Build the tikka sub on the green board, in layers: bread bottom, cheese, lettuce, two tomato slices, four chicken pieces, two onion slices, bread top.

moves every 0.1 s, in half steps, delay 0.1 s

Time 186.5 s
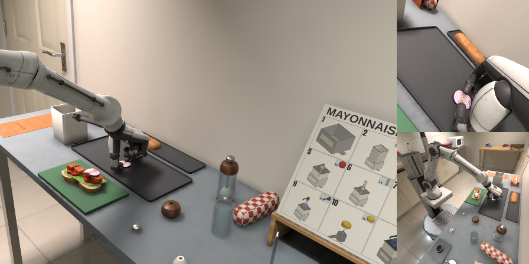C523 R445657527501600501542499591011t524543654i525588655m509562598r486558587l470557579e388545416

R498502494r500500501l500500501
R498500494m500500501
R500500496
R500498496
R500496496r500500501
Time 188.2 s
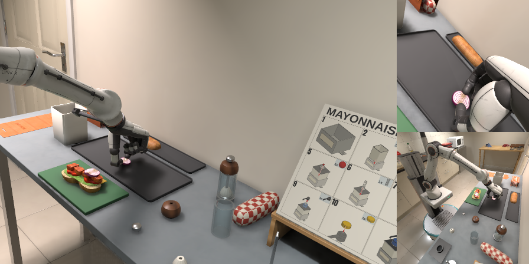C523 R444653526500600500542500591012t524542655i525590656m509562600r486558590l470556580e387544414

hold
R490480488500502500500
R478460476500504500500
R462440462500506500500
R452438452500508500500
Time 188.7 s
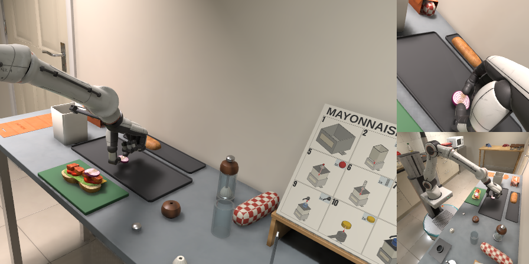C523 R442649524500600501544499590012t524543655i525590656m509562600r486558590l470556580e384542411

R442448442500510500500
R432466434498514500500
R428482430498514500500
R426492428498512500500
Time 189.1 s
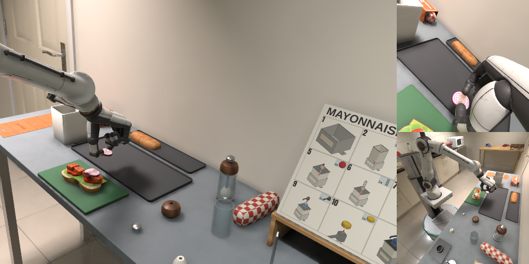C523 R430639513501600502551498586012t524543655i525590656m509562600r486558590l470556580e374535395

R432502432496512502500
R440510440496510502500
R462520462
R486526484498502502500
